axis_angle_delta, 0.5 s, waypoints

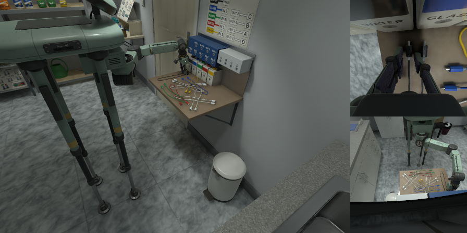R 815 241 821, 23 8 -97, -6 -99 -9, 24. Base. Camera -9 -960 1495, 41 66 -63, 86 -51 2

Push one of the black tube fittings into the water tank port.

position: 0.0 0.0 -0.2; rotation: 0.24 -0.93 0.30 0.1; gripper: 0.0
